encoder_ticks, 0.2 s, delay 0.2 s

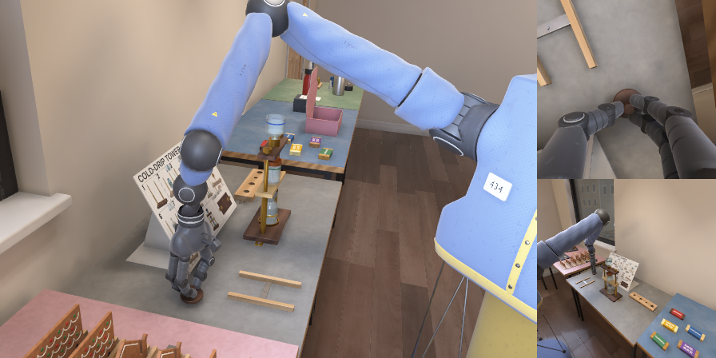R joints -55 141 28 107 -48 16 123, 737 -385 43, -1 0 -100, 90 43 -1, 7, tips 0 -15 176, 15 14 178, -15 14 178. Torso joints 554. Base. Camera 1035 493 744, -45 -80 -40, -88 47 6
1424,3648,2372,3262,1504,2228,3447,7,0,-15,176,15,14,178,-15,14,178,554,0,0,2048

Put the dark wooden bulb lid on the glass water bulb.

1513,3615,2355,3305,1462,2260,3432,0,0,-9,174,15,8,176,-15,9,176,554,0,0,2048
